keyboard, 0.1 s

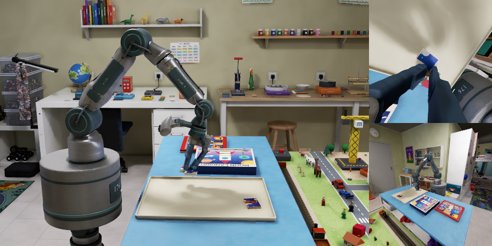R 7 589 1636, -27 96 -6, -94 -28 -17, 10. Base. Camera 1475, 0 24 97, 100 1 0

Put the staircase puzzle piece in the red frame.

> d7 w27 e4 x1
